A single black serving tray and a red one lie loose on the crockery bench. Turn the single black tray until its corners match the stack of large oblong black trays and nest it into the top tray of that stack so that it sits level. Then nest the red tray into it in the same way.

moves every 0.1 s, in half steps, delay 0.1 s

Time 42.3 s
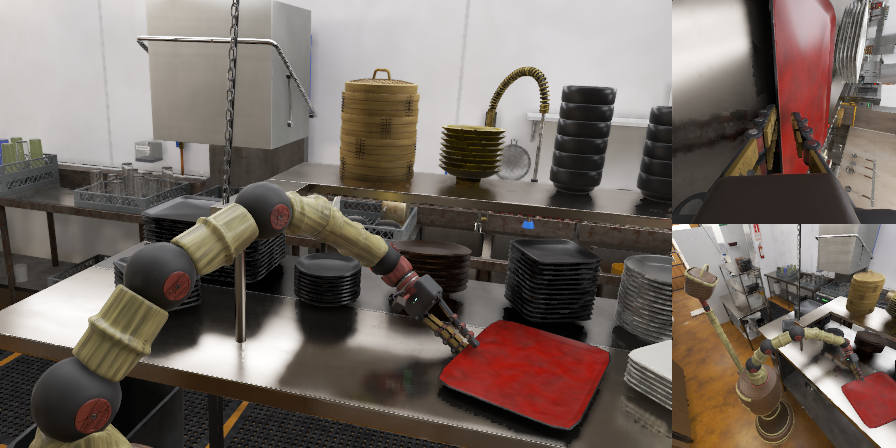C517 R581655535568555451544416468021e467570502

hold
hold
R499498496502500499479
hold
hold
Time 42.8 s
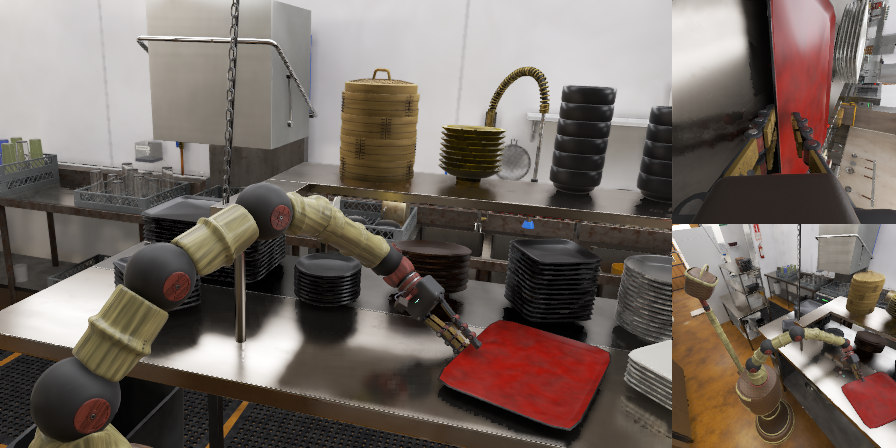C517 R581655535568555451544416468022e467570501

hold
hold
hold
hold
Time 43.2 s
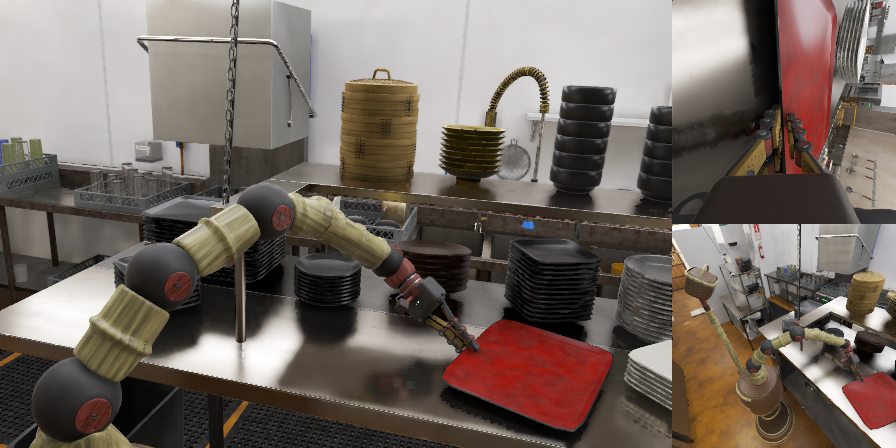C517 R582655534568555451544416468006e467570501

hold
hold
hold
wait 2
R494492499
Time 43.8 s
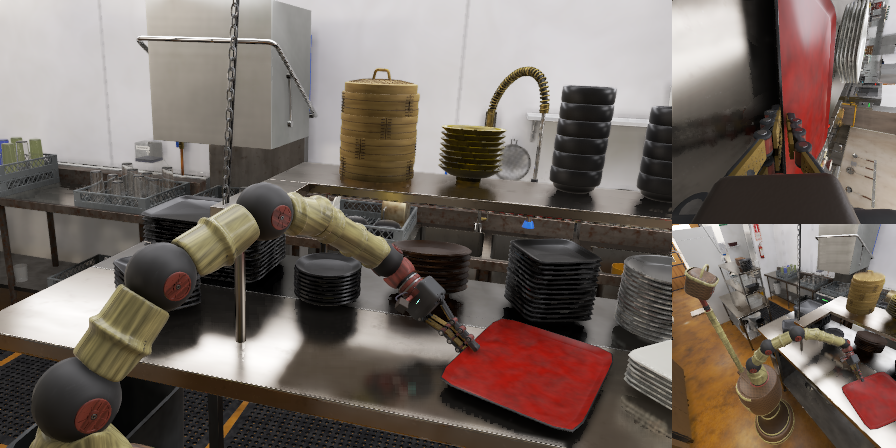C517 R582655534568555451544416468006e467570501

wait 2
R496494498
hold
R496492498
R501482502
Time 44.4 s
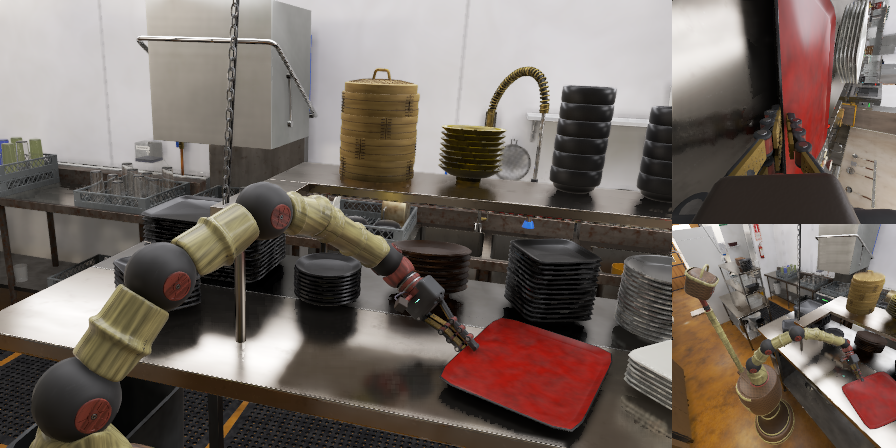C517 R581655535568555451544416468006e467570501

R504466505498500501500
R500440497501500504500
R495418484505498506500
R492404471508496511500
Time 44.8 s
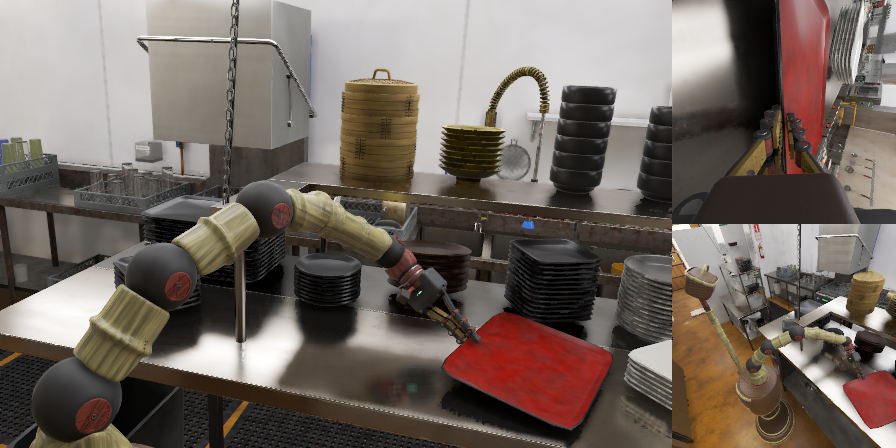C517 R582649535567556451546417468006e466568501

R489406461511496515500
R489414458513496518500
R492420459515496521500
R491422457516496525500
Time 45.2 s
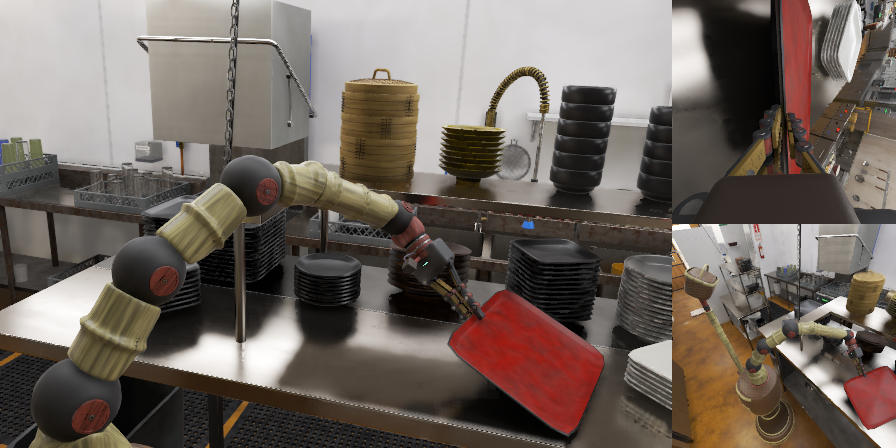C517 R581631528561567459556426463007e462555490

R491424450516496525500
R489422444516494523500
R488420442516494523500
R486418441514494522500
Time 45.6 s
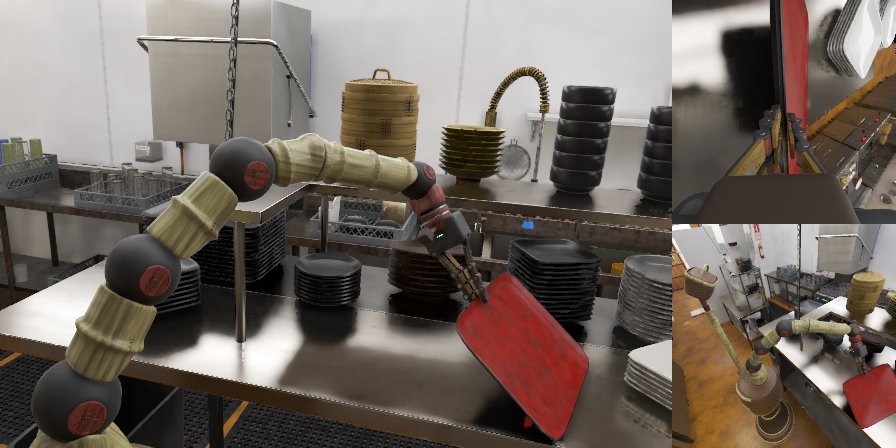C517 R579616519548583471571444457007e460545478

R489422444511494522500
R491434454510494517500
R494448465507496512500
R495470479504498505500
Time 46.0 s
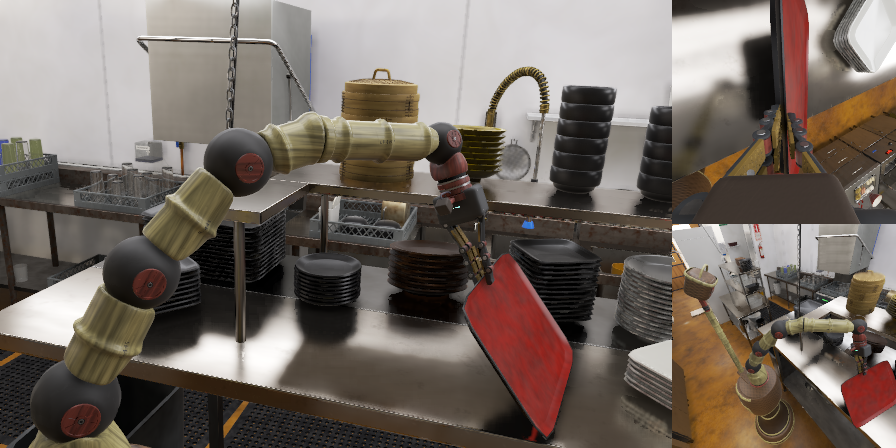C517 R577601508534592482581461456007e461542470

hold
R496494498499500498500
hold
hold
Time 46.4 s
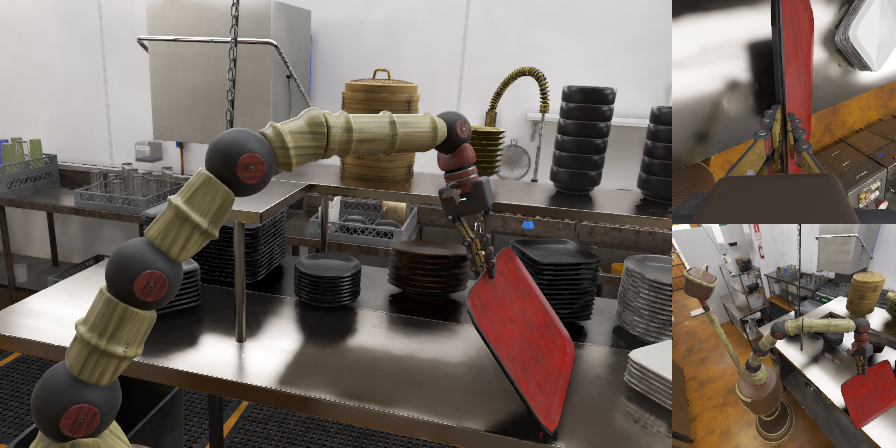C517 R577598505531594484583465456006e462542468

R496494495499500496500
hold
R484488492499498498500
R464482484500494503500
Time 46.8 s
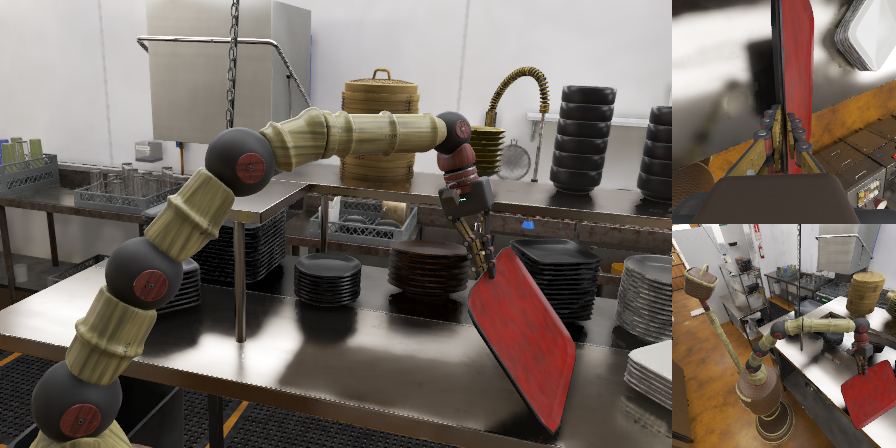C517 R577598505532593484582464456006e461541468

R440470475503488508500
R414460464504484512500
R397454457502480513500
R393458455502480513500
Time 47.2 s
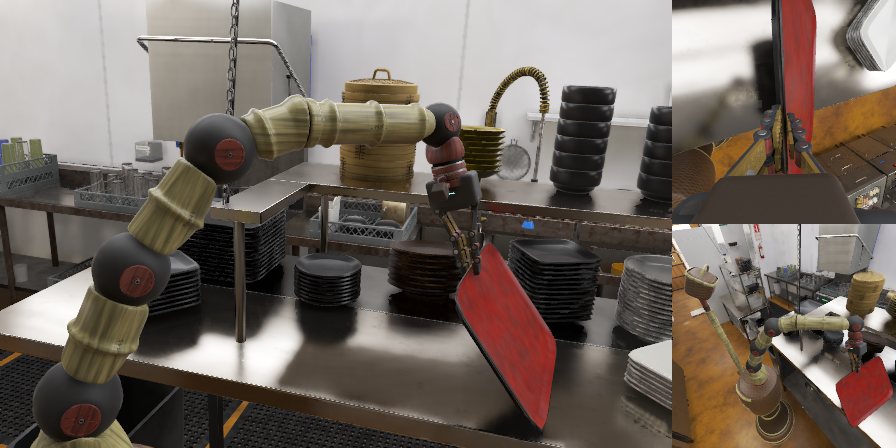C517 R566594501527595488588470463006e452534462

R395462458503480515500
R397468461502480516500
R396470462501478514500
R395470461499478513500
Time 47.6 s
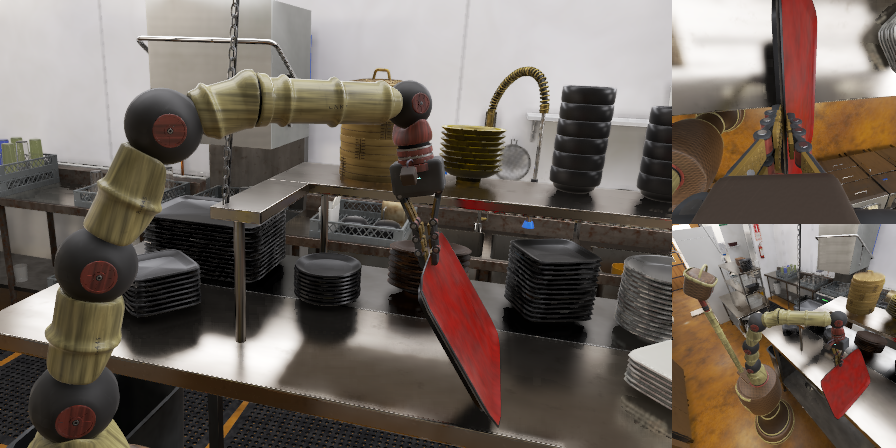C517 R541586491517598494596482478006e432524451

R391470458499480513500
R389472460498480514500
R387474464498478514500
R388476468498476514500
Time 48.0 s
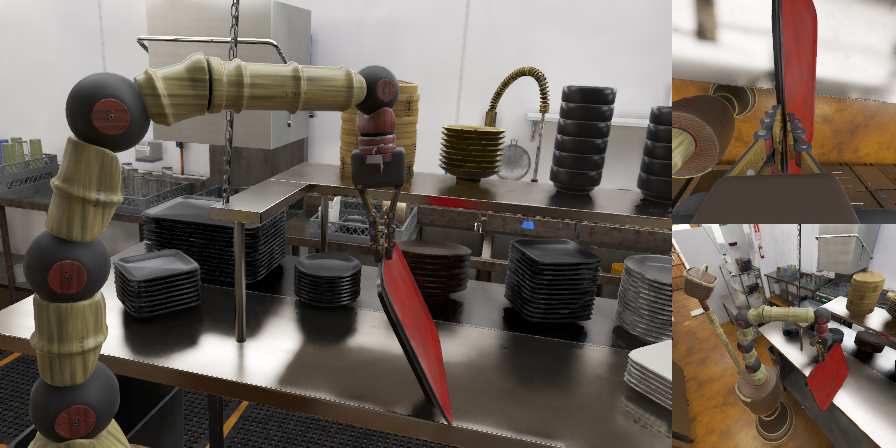C517 R518581483508600496599492494006e415521443

R387478474498476514500
R386478476495476514500
R384478480495476514500
R383478486498476514500
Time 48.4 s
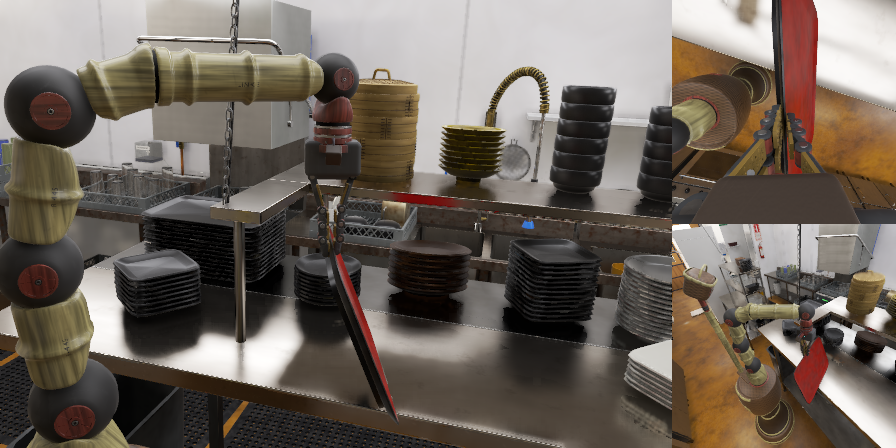C517 R497578479500600495600500510006e403520438

R384478493498474514500
R384478500497474512500
R384478508495472511500
R385476515498470511500
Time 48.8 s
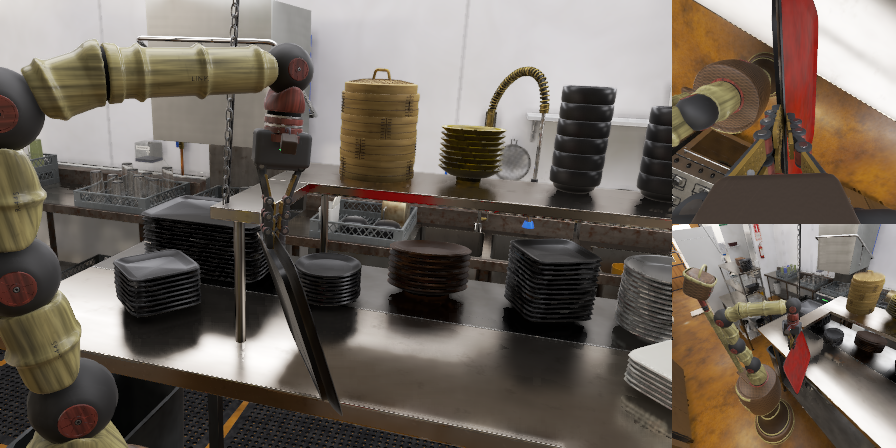C517 R473575477492599491596510528005e390521430

R388476522500470510500
R392476532501472509500
R395474539501472509500
R398474547503470508500
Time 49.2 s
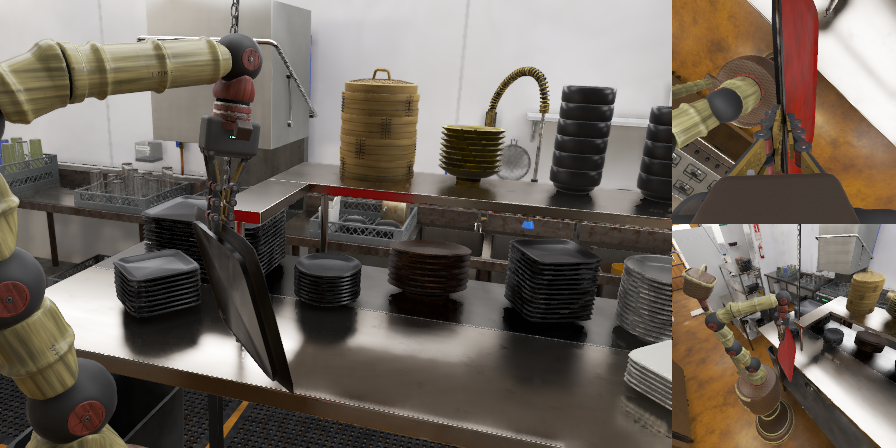C517 R446570483489599487585516549005e385523417

R401472550505470506500
R403470553506472505500
R404468558506472505500
R406468561506472505500
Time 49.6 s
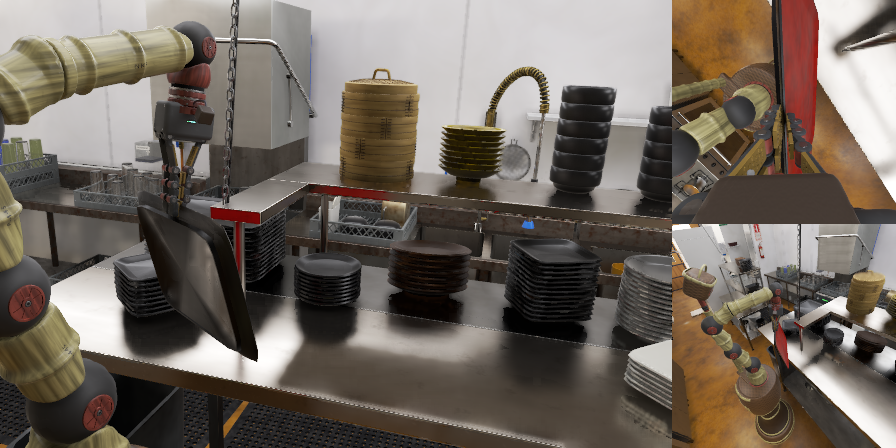C517 R428566493489599487574517565005e390523412

R408468564508474504500
R409468566508476504500
R413468568510478503500
R416468571510478503500
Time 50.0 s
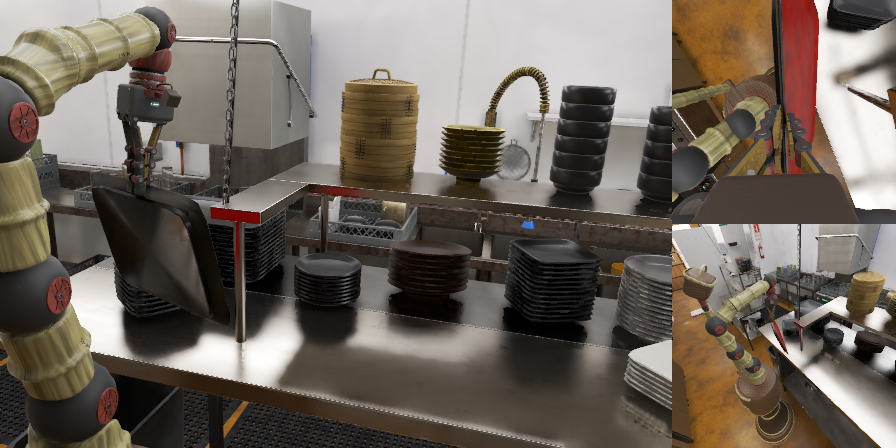C517 R408560506491599489560514579005e399522416

R417470576511480502500
R420472581512482499500
R426474586513482498500
R436476592514484499500
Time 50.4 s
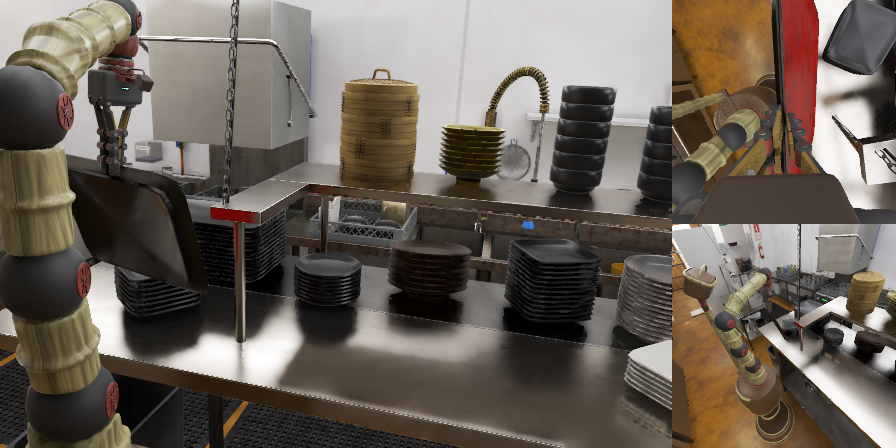C517 R391555522493600494548508588005e403520428

R446478599516486498500
R458482605519488496500
R470484608522490494500
R482486612522492494500
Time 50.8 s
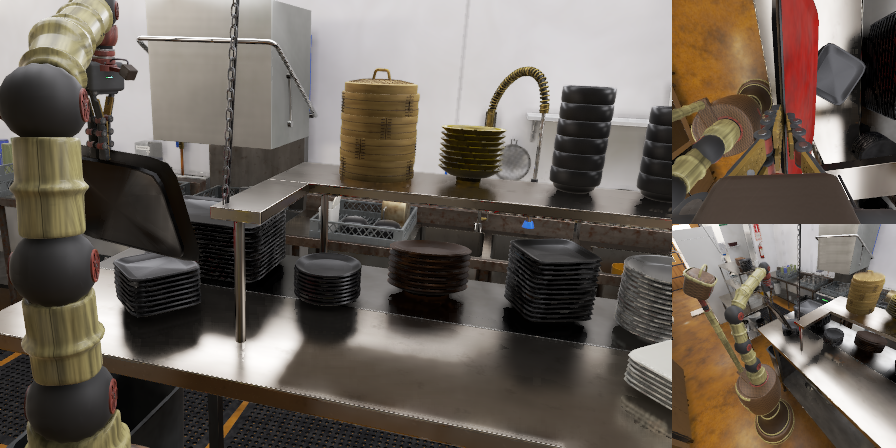C517 R379551543497600504538498593005e401520445

R495488602521494492500
R503492579517496493500
R505492548512498496500
R506492518
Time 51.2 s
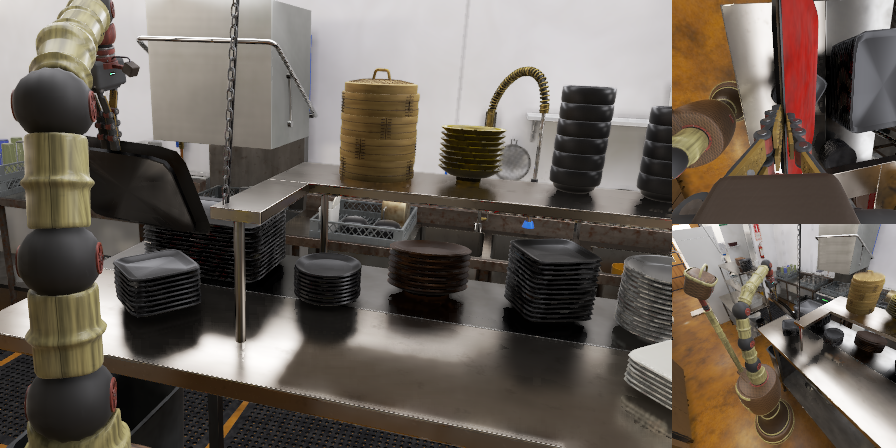C517 R377550566502599517532483593005e398522459

R504494502504500499500
hold
R502496499503500500500
hold
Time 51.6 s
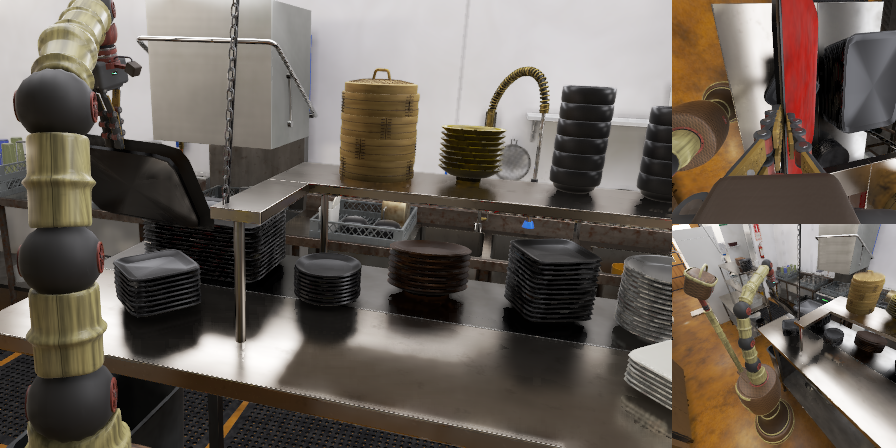C517 R377549567503598519532481593005e397522459

hold
R503494498503500500500
R503492498
R509492513506500498500
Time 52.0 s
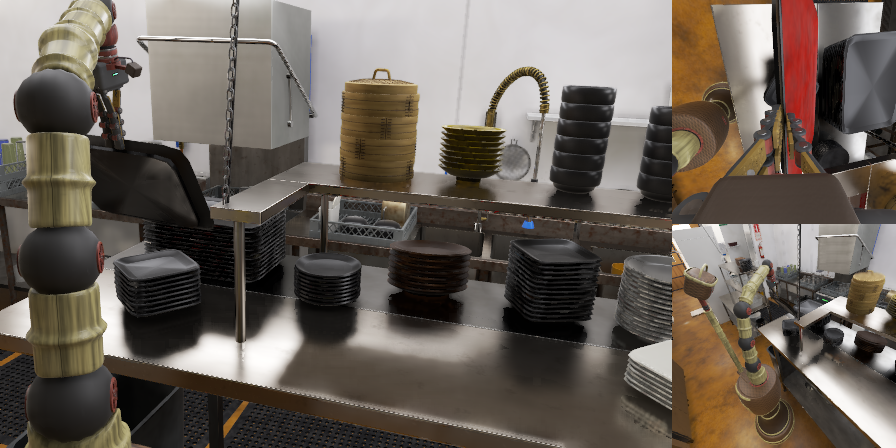C517 R377550568502598519532481593005e397522460

R518494539509498496500
R530496572515498494500
R540498595519498491500
R545500603520498490500
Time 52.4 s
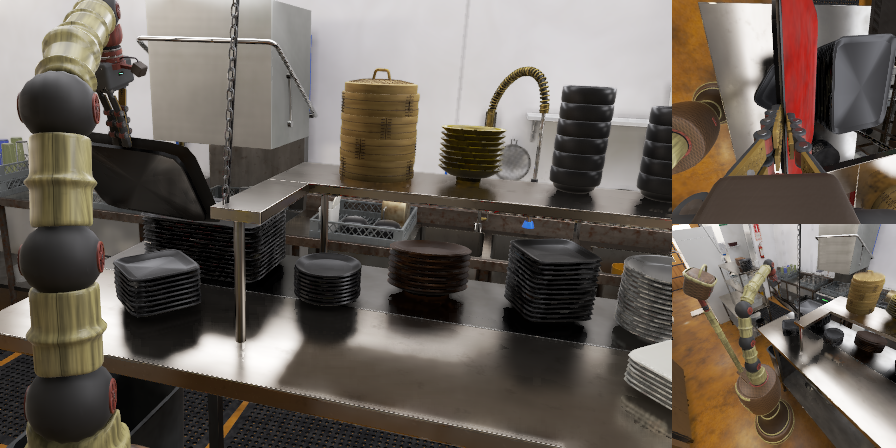C517 R380549576504597524531476592006e397523465

R545500603520498490500
R546500600521498492500
R543504597521498492500
R543508597521498495500
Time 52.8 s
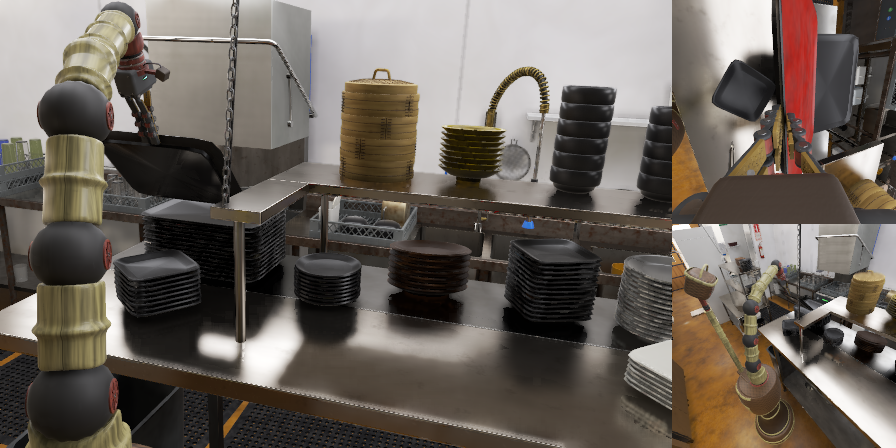C517 R389551599509593536527463589006e397527478

R543512600519498496500
R544518601519498496500
R544522601520500493500
R542522595520500493500
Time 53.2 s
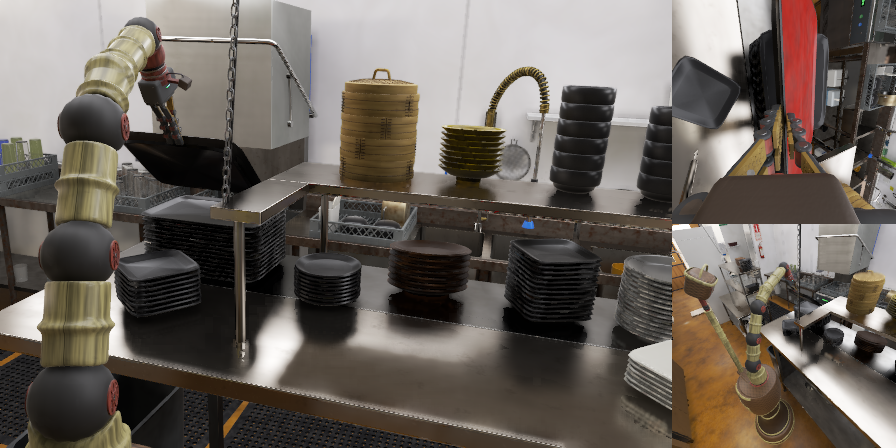C517 R397555620512588546524452585006e398533491

R538522589518500494500
R532524581516500495500
R527526572515502494500
R518526549514502495500
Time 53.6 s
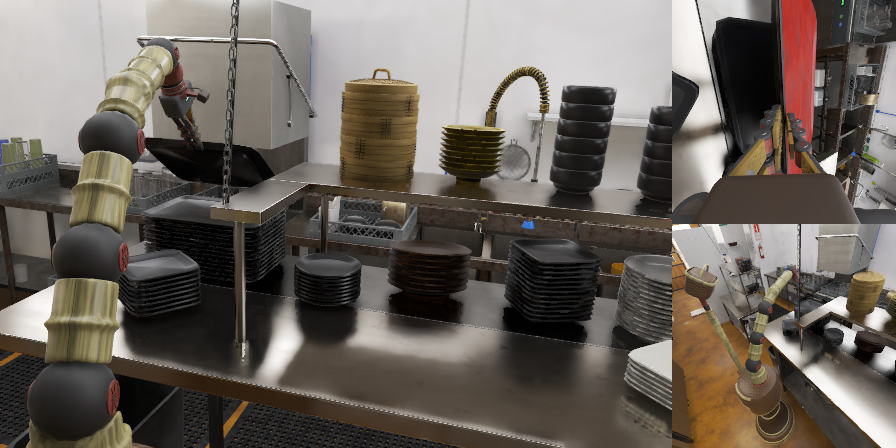C517 R405562643515582555522443579006e400543507

R508526521515500497500
R502526493518500497500
R500528476519500496500
R495534466518500497500e497466448
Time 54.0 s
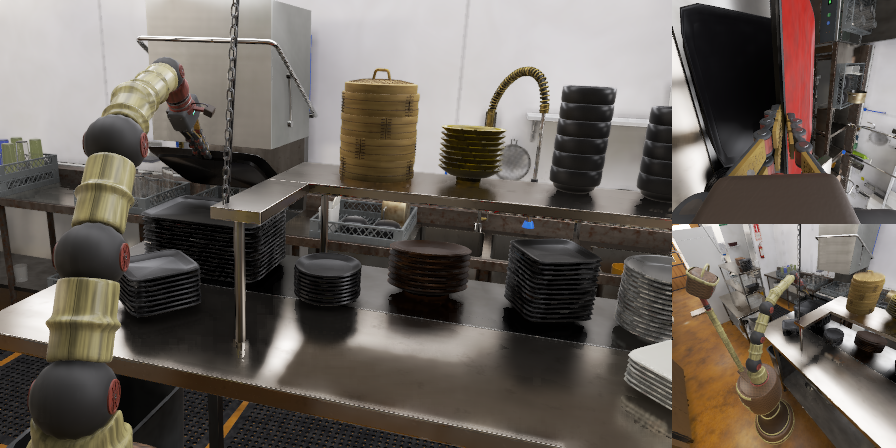C517 R407569649518577561521437575006e400540502

R492542466516500495500e496470451
R492552466516500495500e496474451
R492558461518500494500e496480451
R492560459519500496500e496484454
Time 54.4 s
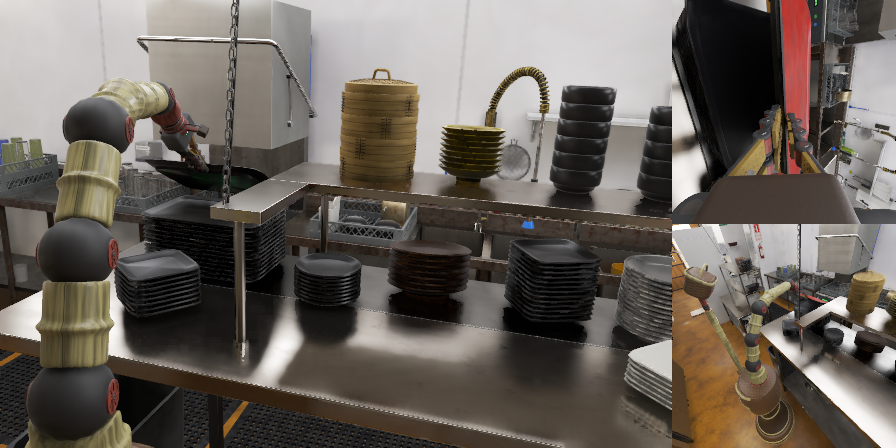C517 R405581641520568570519427566007e399531485

R491562457519500496500e497490462
R493566460516498495500e497496475
R492570466515498497500
R495568476512500496500
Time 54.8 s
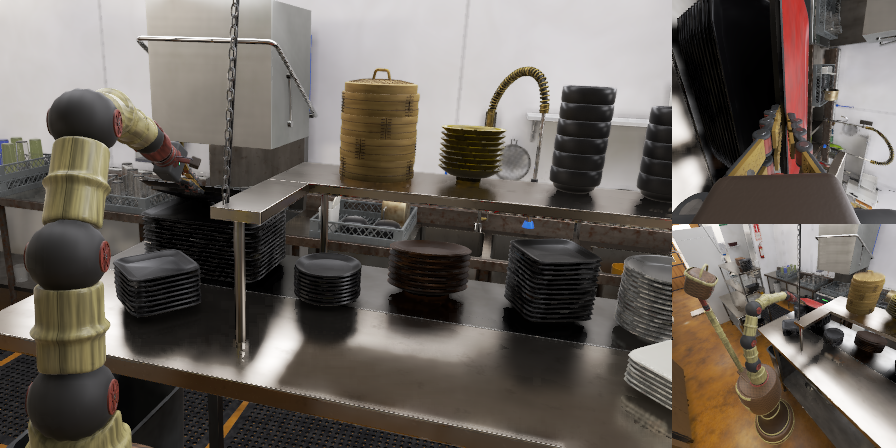C517 R403595633522558578516419556006e399529477

R497564485508500497500
R500552490
R504540495
R503524498
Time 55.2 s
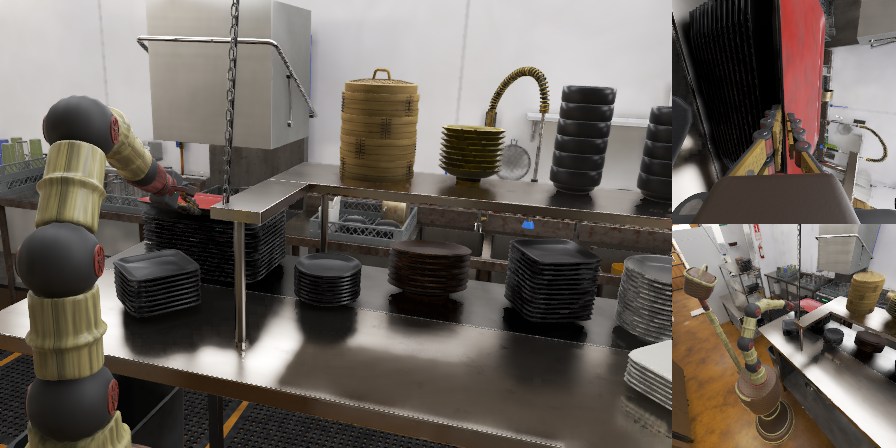C517 R402608631522554581515416552005e398533477

R505518496
R504508495
R504506495
hold
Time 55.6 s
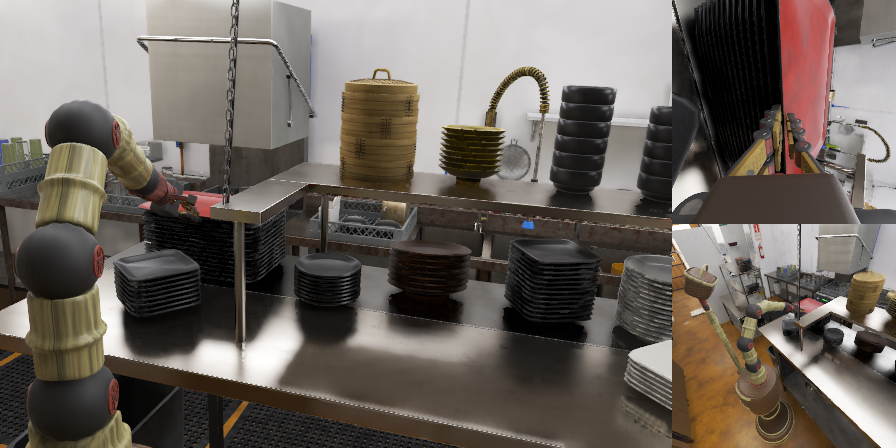C517 R402611631523554581515416552005e398534478

hold
hold
R503502500497498500522
R503500500494498502500
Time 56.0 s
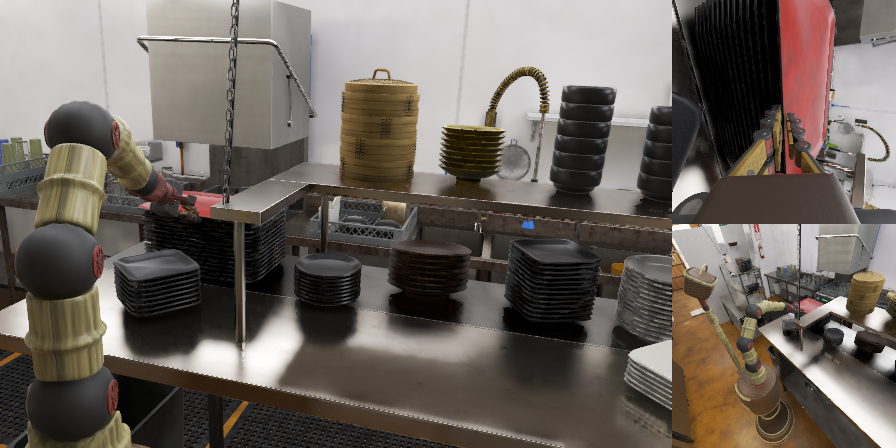C517 R402611631523554581515416552005e398534478

R505496504491500501500
R506492508488500501500
R508488511482500503500
R509490513476500508500
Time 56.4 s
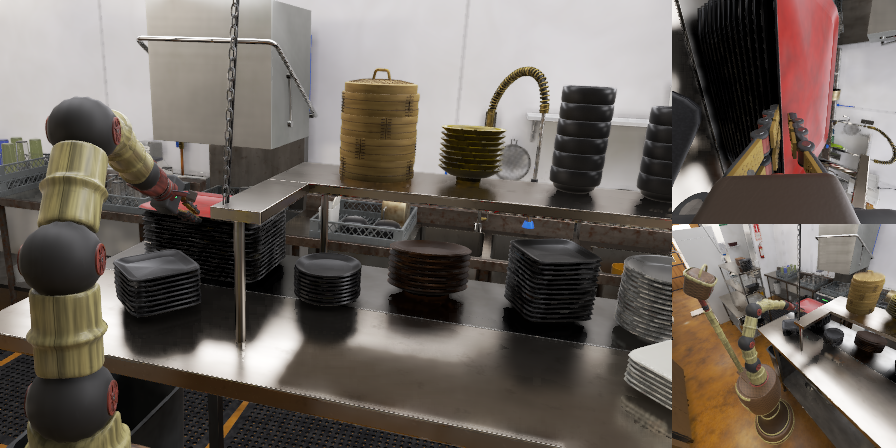C517 R402610631523559578516419556014e398532480

R509494513471498508500
R508496511471498508500
R506496508471500508500
R502496503475500506500
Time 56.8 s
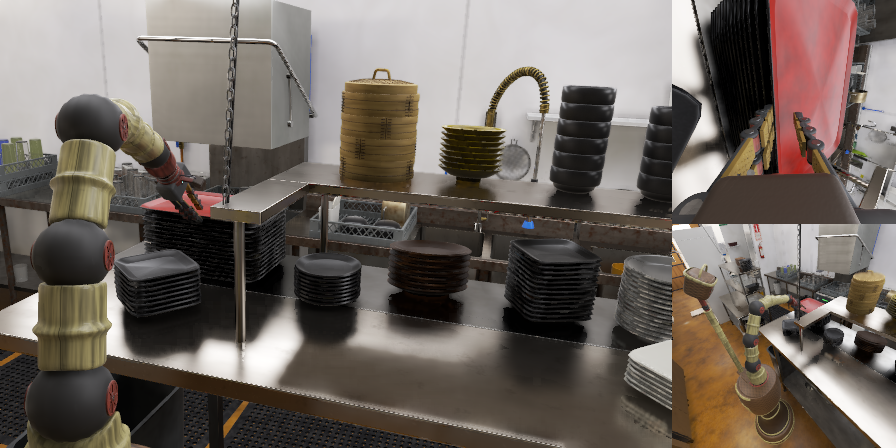C517 R403609634519574565520432571028e399532487

R499492496484498505500
R497486490
R496478481
R496474474
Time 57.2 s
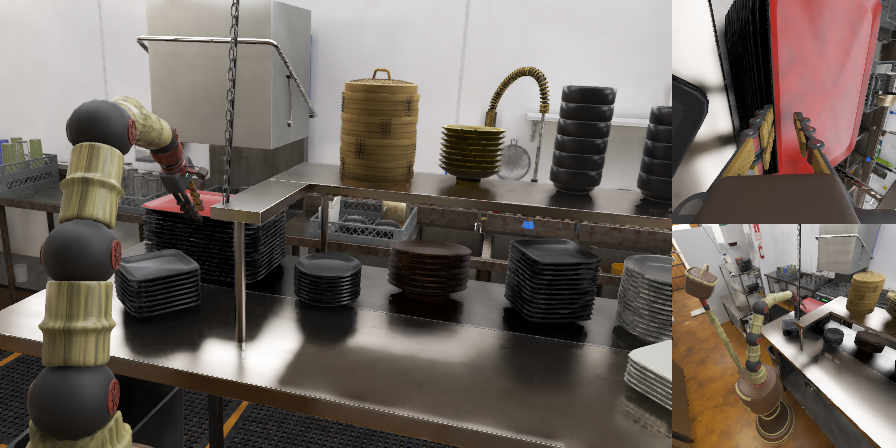C517 R403608634516582555522443579028e399534491

R494470468
R492464461
R489454451
R488444442
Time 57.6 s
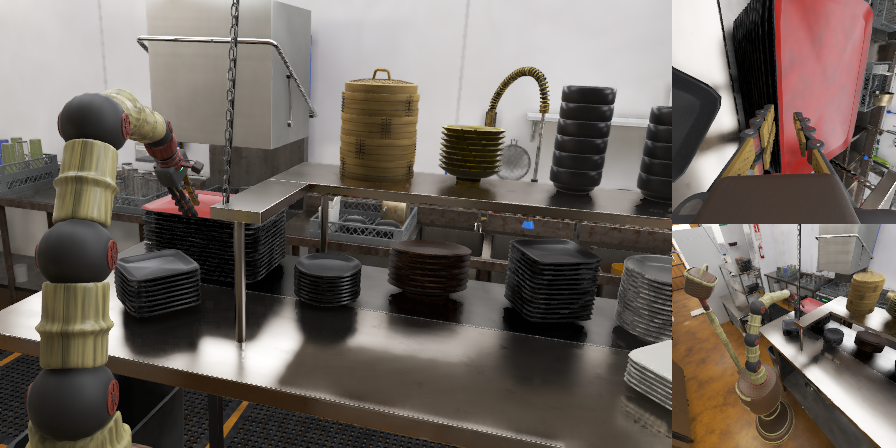C517 R401603628516582555522442579028e399531486

R487440438
R488446442
R494468465
hold
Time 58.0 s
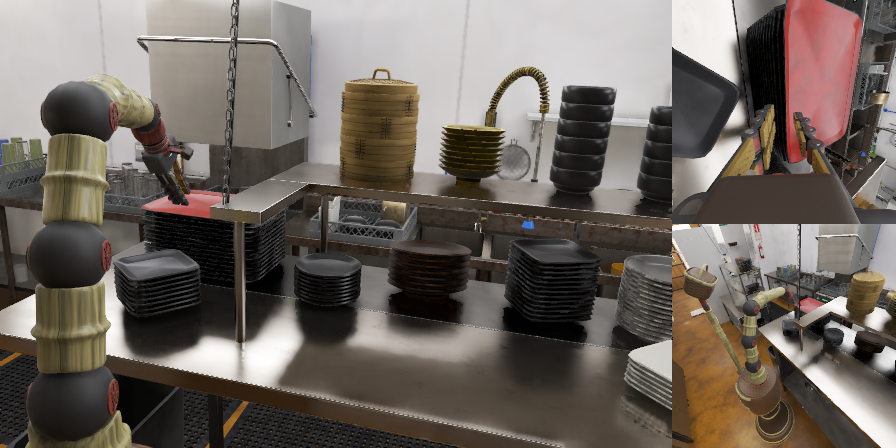C517 R398590615516581556522442578028e399525472

hold
R504500502
hold
hold
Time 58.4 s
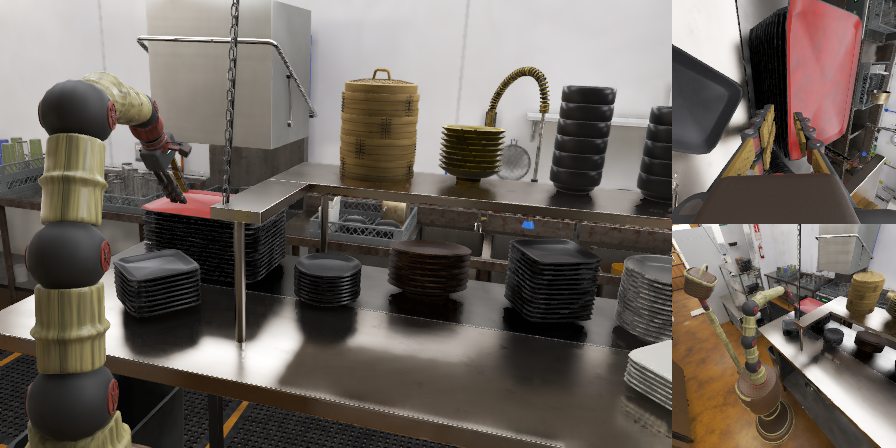C517 R398591616516582555522443579028e399526473

R503494490
R506494491
R507496492
hold
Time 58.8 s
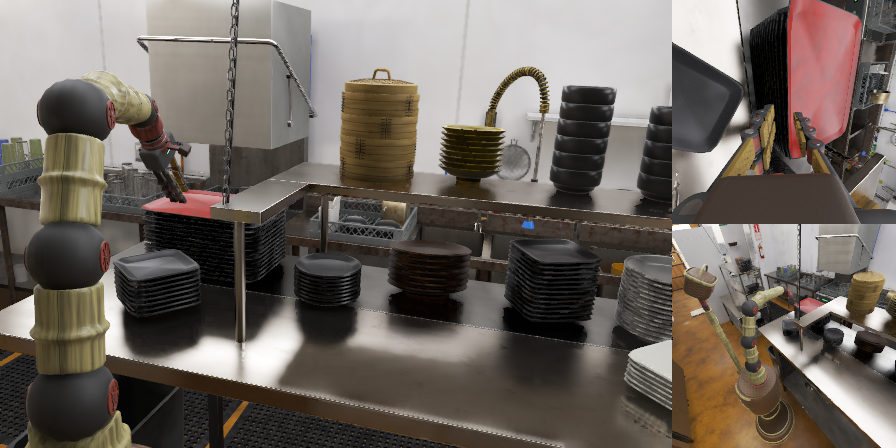C517 R398590615516582555522443579028e399525472

R504498495
hold
hold
R500508520500500500472
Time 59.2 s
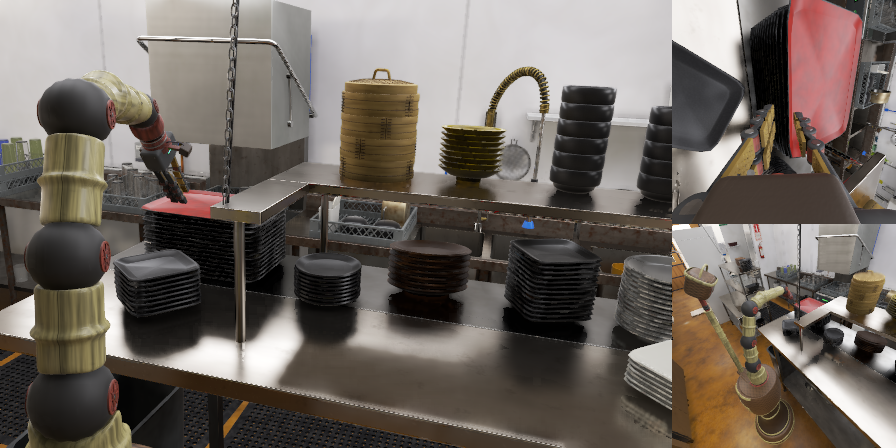C517 R399590614516582555522443579028e399525472

R498520541
R497528557
R497526557
R495524551503502500500
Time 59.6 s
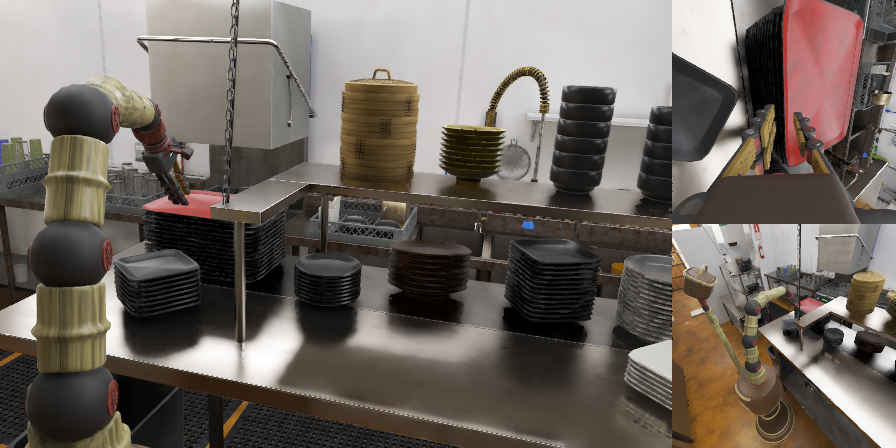C517 R398594622516582555522443579025e398528480

R496522545
R497520547
R499522546
R501530532
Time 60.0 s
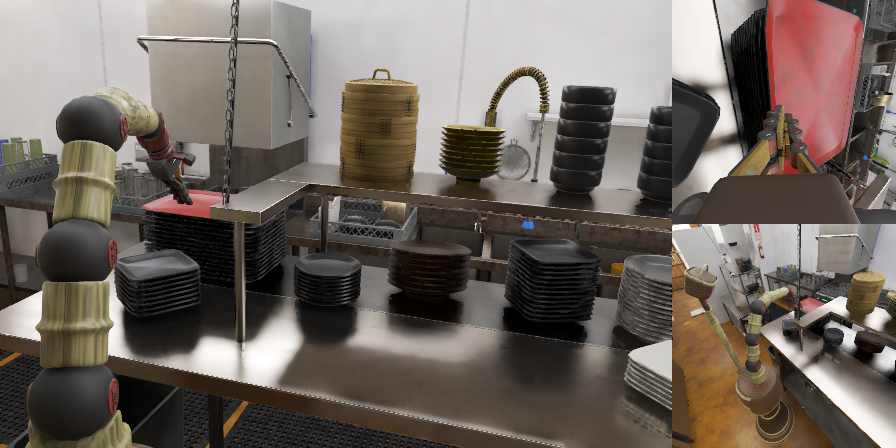C517 R396600634516582555523443579000e397533491

R502532513
R504522499
R502512493
hold
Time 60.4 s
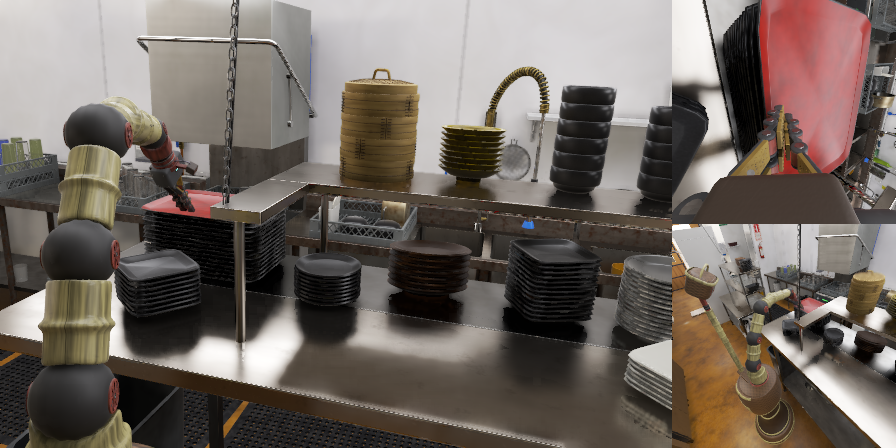C517 R396607639516582555523443579000e396536496

hold
hold
hold
hold
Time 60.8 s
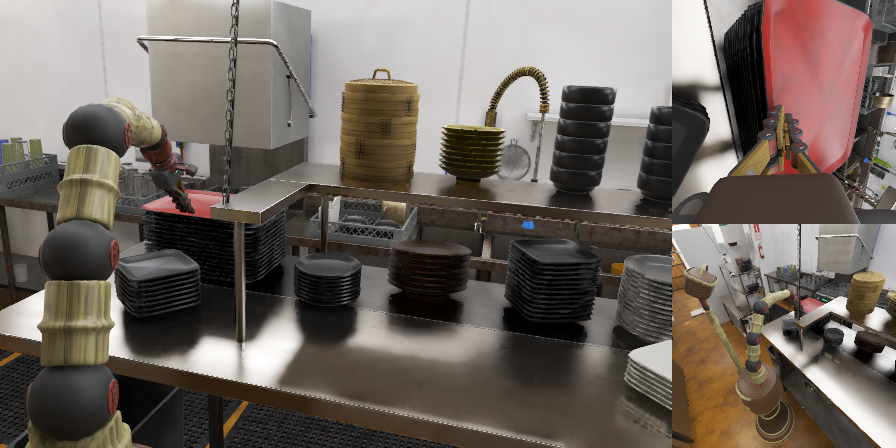C517 R396608638516582555523442578000e396537496

hold
R503498498
hold
R503500500
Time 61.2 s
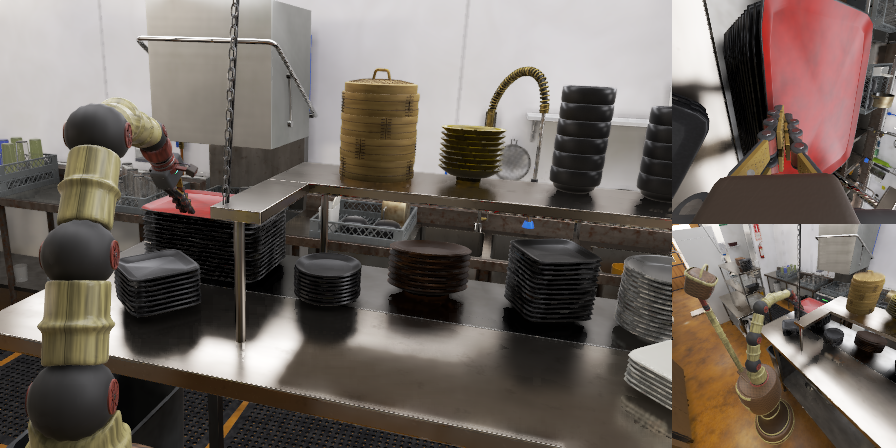C517 R396608639516582555523442578000e396537496

hold
R503496498
hold
R504496495
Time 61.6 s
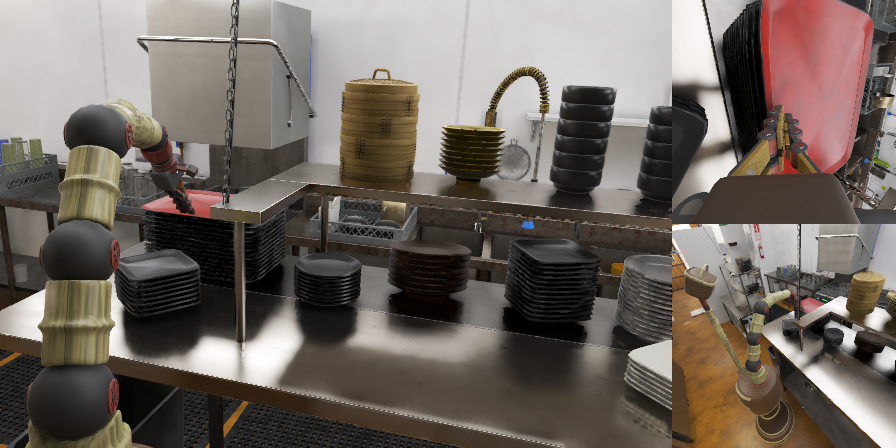C517 R396608639516582555523442578000e396537496

R502500496
R502502496
R502502496
R502502496
